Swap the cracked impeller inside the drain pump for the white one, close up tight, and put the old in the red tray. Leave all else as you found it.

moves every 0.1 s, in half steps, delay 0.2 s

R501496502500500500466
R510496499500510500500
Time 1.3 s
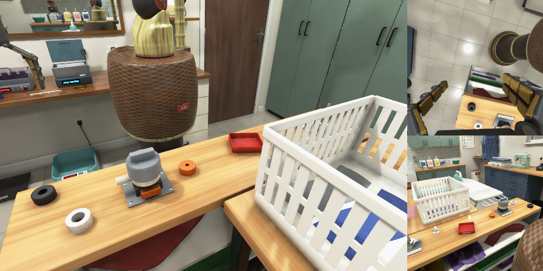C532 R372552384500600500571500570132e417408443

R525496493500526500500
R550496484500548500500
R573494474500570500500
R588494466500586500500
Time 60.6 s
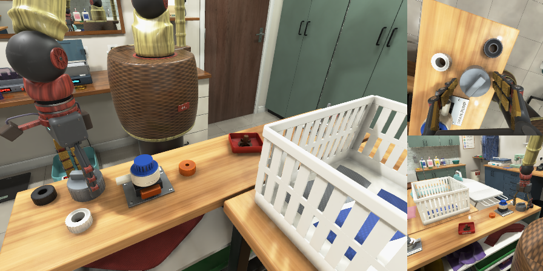C532 R430589345500600500427500568092e438435405

hold
R501496504500500500460
R501496504500500500460
R501496502500500500490
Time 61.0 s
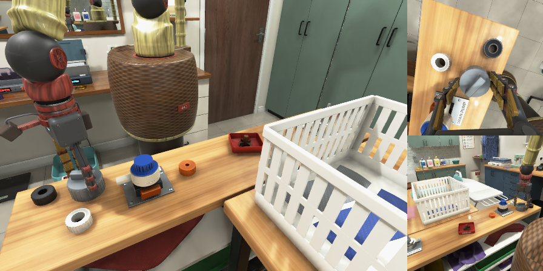C532 R430589345500600500427500569074e438435405

R501496502500500500490
R499496503500500500490
R499492503
R499482503
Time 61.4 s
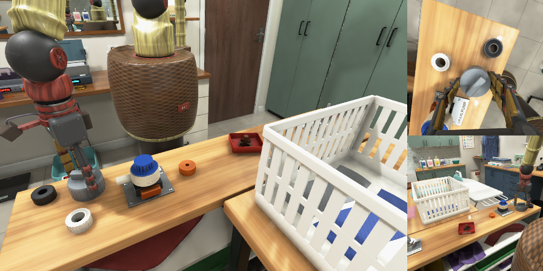C532 R430589345500600500427500569073e438435405

R501462502
R501440504
R508422504500498500500
R518416504500494500500
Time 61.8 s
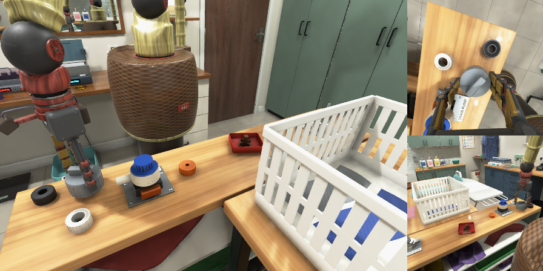C532 R430584344500600500427500569073e438432406

R539416503500486500500
R567420504500478500500
R587434505502470499500
R598452507502466499500
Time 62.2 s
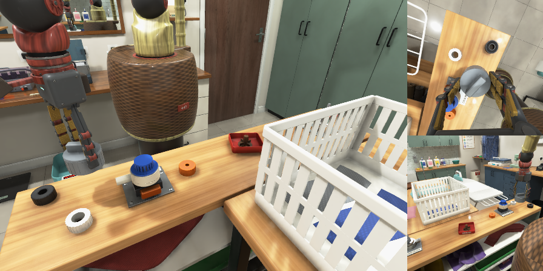C532 R436568345500600499423500563073e442422414

R598474507501466497500
R591488506499468498500
R575508507499474498500
R551532505501482497500
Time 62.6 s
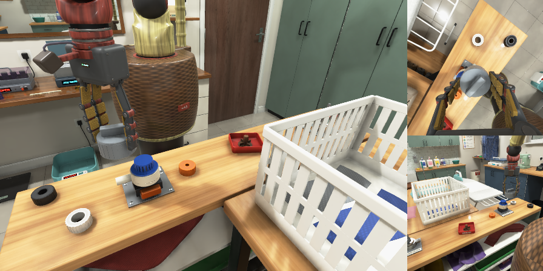C532 R456559346500600500410500543073e452416420

R527550505501490497500
R510554503
R499540504
R499516504
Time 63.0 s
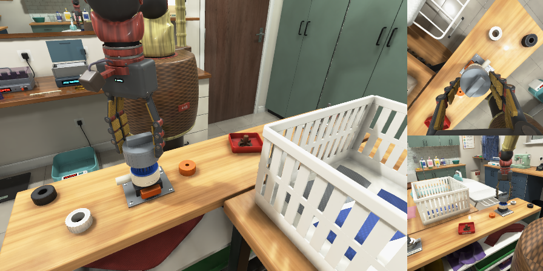C532 R466567346500600501405500532073e457420417

R499500504
hold
hold
R499500503
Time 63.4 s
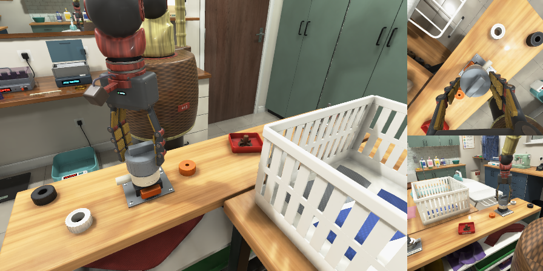C532 R466571346501600500405500532073e457422414

R498502501
R499504503
R501504502
R501506504
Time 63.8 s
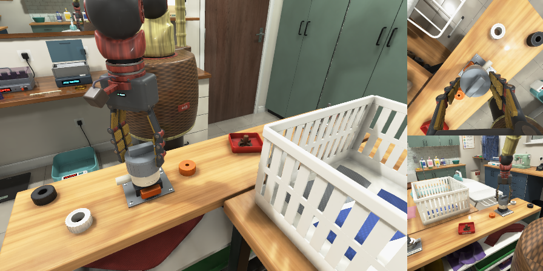C532 R466572346501600500405500532073e457423414

R499506504
R499508503
R501506502
hold
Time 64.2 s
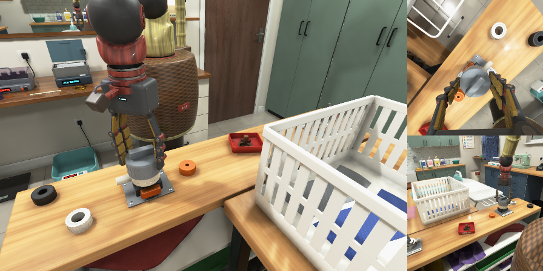C532 R466574346500600500405500532073e458424413

R501506502
hold
hold
R499506503500524500500
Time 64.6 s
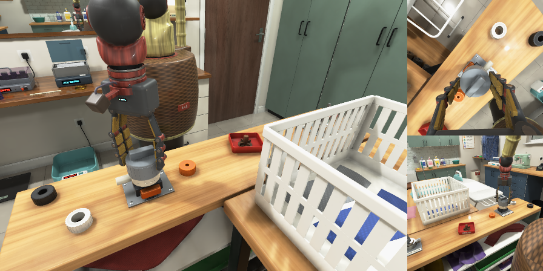C532 R466574346500600500405500532073e458425412

R499506503500552500500
R499506503498578501500
R499506503498596501500
R501506502500606500500
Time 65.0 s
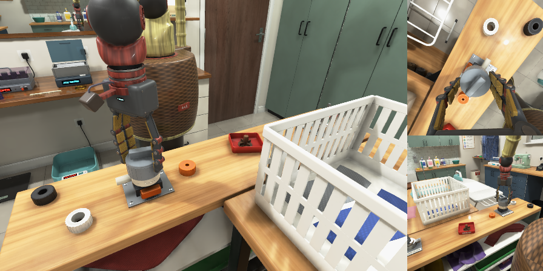C532 R466574346501600500416500554073e458425412

R501506502500608500500
R501506502501608502500
R501506502501608502500
R501506502501608502500
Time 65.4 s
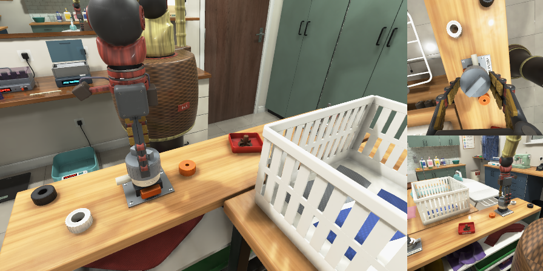C532 R465575346501600500477501597073e458425412

R501506502501608502500
R501506502500608500500
R501506502500610500500
R501506502500610500500
